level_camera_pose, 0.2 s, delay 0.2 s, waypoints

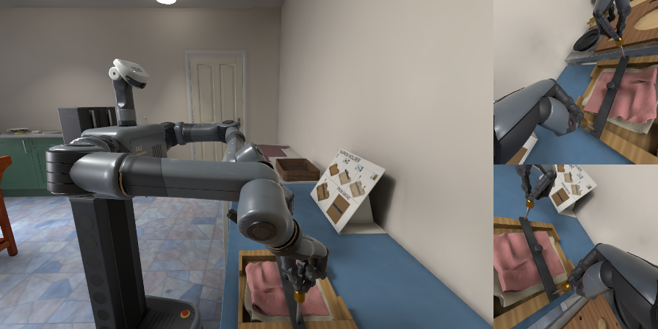R 105 350 406, 4 100 -1, 81 -3 58, 0, tips 16 42 123, 24 52 125, 6 50 123, -13 41 63. L 95 352 667, 3 100 -2, -84 4 55, 0, tips 16 -40 123, 24 -50 125, 6 -46 121, -13 -48 121. Base. Camera 502, 0 25 97, 100 0 0
R526588351504600499581497558000t500500500i500500500m500500500r500500500 L524588417503600498416504555000t500500500i500500500m500500500r500500500 B500500500

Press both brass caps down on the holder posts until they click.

R528590350504600500581497558001t501505499i500496499m500498500 L525589416501600499417501555000t501494498i500504498m500497503r500501500
